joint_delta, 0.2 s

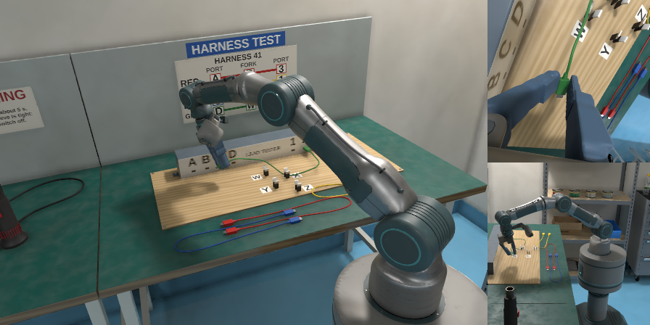R joints -24 52 53 -7 92 -76, 639 231 86, -21 -23 -95, -96 -15 24, 17. Torso joints 35. Base. Camera -435 517 679, 84 -28 -47, -35 -94 -7

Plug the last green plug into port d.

R489496504511518560496 B500500500
